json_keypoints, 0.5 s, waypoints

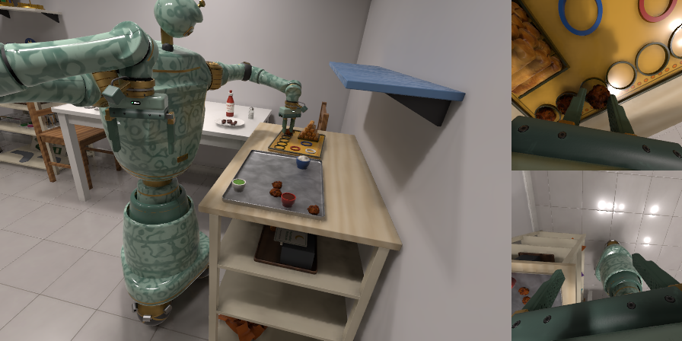R 362 -325 220, 0 0 -100, -82 -58 0, 110. L 363 559 54, -1 0 -100, -52 -86 1, 34. Base. Camera 852 -699 460, -42 80 -44, 86 50 8
{"right": {"points": [362.8, -325.3, 340.3, 415.4, -287.8, 220.1, 309.4, -363.1, 220.6]}, "left": {"points": [364.2, 559.4, 174.3, 349.0, 535.7, 54.5, 377.2, 582.4, 54.1]}, "base": [0.0, 0.0, 0.000]}

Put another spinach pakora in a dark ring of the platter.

{"right": {"points": [363.0, -325.5, 340.2, 415.5, -288.1, 219.9, 309.6, -363.4, 220.5]}, "left": {"points": [362.2, 567.4, 171.5, 346.9, 544.7, 51.6, 375.3, 589.7, 51.3]}, "base": [0.0, 0.1, 0.000]}
